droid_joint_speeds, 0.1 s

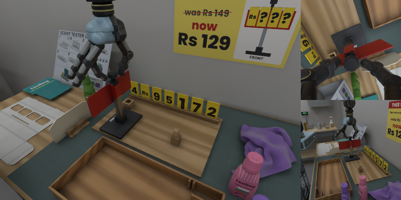R joints 42 20 44 123 -19 46 -154, 563 -35 1092, -3 1 -100, -98 21 4, 40, tips 0 -33 176, 30 124 157, 0 31 178, -30 124 157. Torso joints 574. Camera 262 -505 1349, 58 58 -57, 68 -73 -5

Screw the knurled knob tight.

[0.00, 0.00, 0.00, 0.00, 0.00, 0.00, 0.00, 0.79, 0.000, 0.000, 0.000, 0.000, 0.000, 0.000, 0.000, 0.000, 0.000, 0.000, 0.000, 0.000, 0.000]
